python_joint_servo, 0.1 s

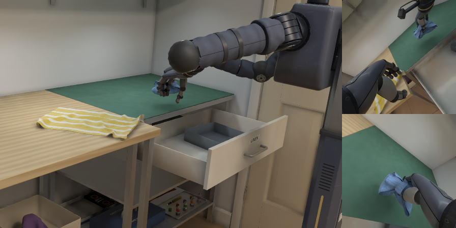R joints 46 4 -40 69 4 -76 47, 685 -70 881, 3 -1 -100, 98 -18 3, 4, tips 16 62 118, 21 81 125, 4 82 125, -12 78 122, -28 81 109. L joints 62 61 -86 130 21 -65 75, 483 188 929, 17 -2 -99, -98 14 -17, 48, tips 15 -15 124, 21 -79 126, 4 -79 125, -12 -79 122, -28 -81 109. Torso joints 732. Base. Camera -462 1518 1336, 55 -78 -28, -80 -60 9
right.servo_j([0.811, 0.077, -0.704, 1.201, 0.061, -1.333, 0.815])
right.gripper.move(0.004)
right.move_thumb(0.016, 0.062, 0.118)
right.move_index(0.021, 0.081, 0.125)
right.move_middle(0.004, 0.082, 0.125)
right.move_ring(-0.012, 0.078, 0.122)
right.move_little(-0.028, 0.081, 0.109)
left.servo_j([1.075, 1.061, -1.498, 2.267, 0.361, -1.134, 1.311])
left.gripper.move(0.048)
left.move_thumb(0.015, -0.015, 0.124)
left.move_index(0.021, -0.079, 0.126)
left.move_middle(0.004, -0.079, 0.125)
left.move_ring(-0.012, -0.079, 0.122)
left.move_little(-0.028, -0.081, 0.109)
torso.move(0.732)
base.move(0.000, 0.000, 0.000)

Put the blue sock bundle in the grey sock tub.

right.servo_j([0.742, 0.183, -0.690, 1.445, 0.133, -1.388, 0.719])
right.gripper.move(0.000)
right.move_thumb(0.019, 0.080, 0.106)
right.move_index(0.020, 0.063, 0.123)
right.move_middle(0.004, 0.074, 0.123)
right.move_ring(-0.013, 0.078, 0.122)
left.move_little(-0.027, -0.080, 0.109)
